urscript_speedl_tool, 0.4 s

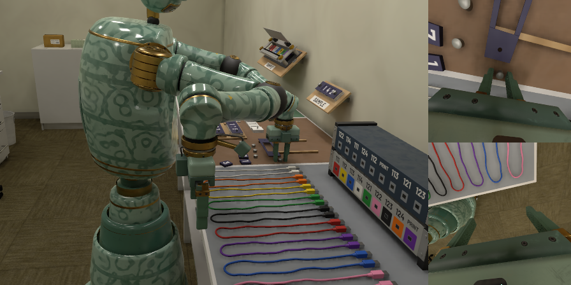R -21 398 702, 0 100 0, 15 0 -99, 110. L 260 542 1332, 0 100 0, 99 0 14, 27. Base. Camera 557, 1 34 94, 100 -3 0

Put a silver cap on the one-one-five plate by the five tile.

speedl(in_tool([0.000, 0.000, 0.000, 0.00, 0.00, 0.00]), a=5) # right
rq_move(0) # right
speedl(in_tool([0.002, 0.001, -0.013, 0.00, 0.00, 0.00]), a=5) # left
rq_move(236) # left
set_base([0.000, 0.000, 0.000])
